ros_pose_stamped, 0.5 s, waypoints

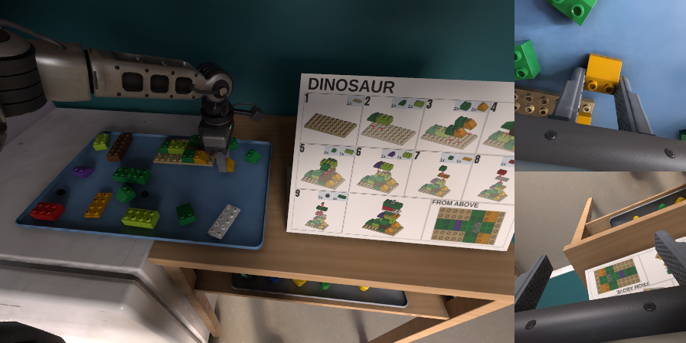R 267 -303 233, 0 0 -100, 0 100 0, 110. L 514 213 23, 0 0 -100, -98 -18 0, 32. Base. Head 15 46. Camera 118 21 434, 67 18 -72, 26 -97 0
right_pose: {position: {x: 0.2670, y: -0.3025, z: 0.2330}, orientation: {x: 0.001, y: 1.000, z: 0.000, w: 0.001}}
right_gripper: {position: 0.1100}
left_pose: {position: {x: 0.5143, y: 0.2131, z: 0.0227}, orientation: {x: -0.767, y: 0.642, z: 0.001, w: 0.000}}
left_gripper: {position: 0.0321}
base: {forward: 0.0000, left: 0.0000, turn_left: 0.000}
head: {pan: 0.260, tilt: 0.801}

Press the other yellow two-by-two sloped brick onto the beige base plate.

right_pose: {position: {x: 0.2681, y: -0.3022, z: 0.2321}, orientation: {x: 0.001, y: 1.000, z: 0.000, w: 0.000}}
left_pose: {position: {x: 0.5149, y: 0.2102, z: 0.0221}, orientation: {x: -0.766, y: 0.643, z: 0.003, w: 0.002}}
left_gripper: {position: 0.0403}
base: {forward: -0.0002, left: 0.0001, turn_left: 0.000}
